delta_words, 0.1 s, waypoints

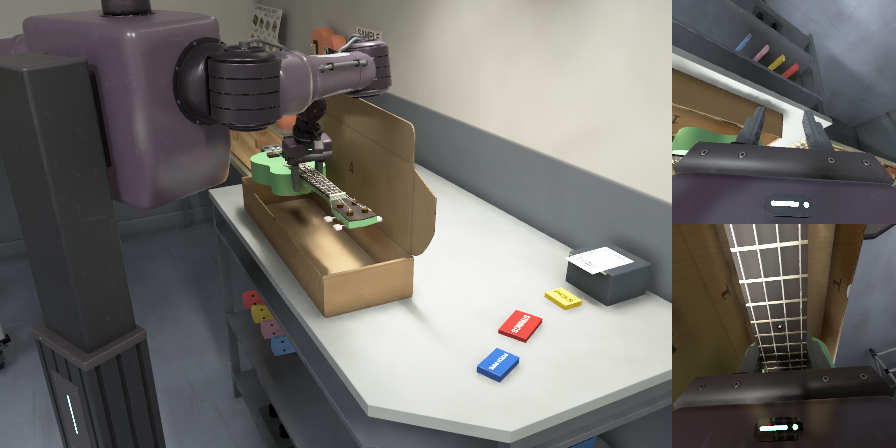R -82 529 1403, -6 98 17, -92 1 -39, 46. L -418 509 1427, 29 88 37, -79 0 61, 50. Base. Camera 683, -1 41 91, 100 2 0

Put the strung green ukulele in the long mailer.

R left 1 up 1 away 1 tipaway 1 close 10 L away 1 B500500500
